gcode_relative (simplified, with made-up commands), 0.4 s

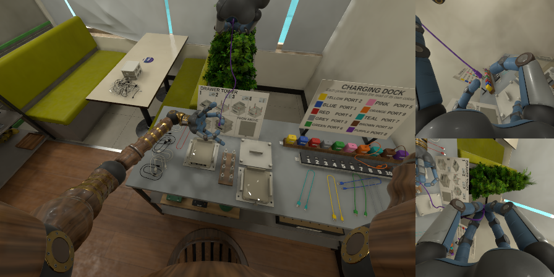R 678 -77 694, 72 -1 -70, 47 -72 50, 11, tips 0 -19 178, 14 -1 179, 1 12 179, -16 -1 179. L 612 -69 277, -41 -89 19, -91 40 -6, 37, tips 0 29 163, 144 0 159, 0 -28 162, -142 0 161. Base. Head 0 54. Camera 111 0 884, 58 0 -81, 0 -100 0

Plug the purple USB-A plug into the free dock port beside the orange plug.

T1 G91 G1 X0.0 Y0.0 Z0.0 A0.0 B0.0 C0.0 S0.3
T2 G91 G1 X0.4 Y0.4 Z0.0 A0.0 B0.0 C0.0 S39.5
